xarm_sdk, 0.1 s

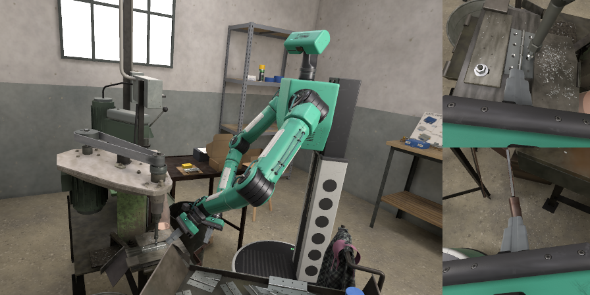R 434 140 -1, 22 68 -70, 96 -29 2, 0. L 568 356 126, 65 43 -63, 56 -83 2, 0. Base. Camera 325 1344 836, 6 -96 -27, -99 -9 9
right.set_servo_cartesian([433.7, 140.3, -1.2, 178.7, -45.5, 74.2])
right.set_gripper_position(0)
left.set_servo_cartesian([568.0, 355.5, 125.6, 178.6, -51.3, 35.2])
left.set_gripper_position(0)
base.move(0.0, 0.0, 0.0)

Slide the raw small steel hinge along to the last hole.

right.set_servo_cartesian([432.7, 141.5, -12.8, 179.2, -44.4, 73.9])
left.set_servo_cartesian([568.7, 355.9, 124.9, 178.5, -51.1, 35.4])
base.move(0.0, -0.1, 0.0)
